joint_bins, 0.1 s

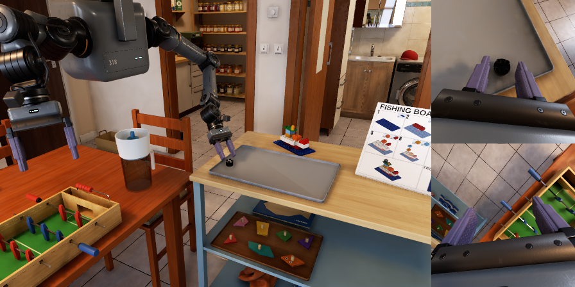R joints 30 115 -38 127 -61 0 -24, 343 -529 309, 28 -13 -95, -62 -78 -8, 94. L joints 30 61 -83 114 5 -31 -120, 425 179 47, 62 -37 -70, -52 -86 0, 45. Torso joints 496. Base. Camera 965 -886 591, -45 81 -38, 88 48 -2

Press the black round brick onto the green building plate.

128 128 128 128 128 128 128 255 128 125 128 123 128 130 128 121 128 128 128 128
